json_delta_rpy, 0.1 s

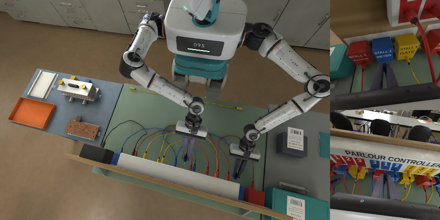R 602 41 236, 71 -1 -71, -1 -100 0, 13. L 611 304 77, 70 0 -71, 0 -100 0, 13. Base. Camera 696 62 1096, -32 -19 -93, -25 96 -11

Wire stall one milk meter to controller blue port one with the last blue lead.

{"right": {"position": {"x": 3.8, "y": 0.3, "z": -2.8}, "rotation": {"roll": 0.1, "pitch": 0.0, "yaw": 0.2}, "grip": 0.00}, "left": {"position": {"x": 0.8, "y": -0.9, "z": -3.3}, "grip": 0.00}}
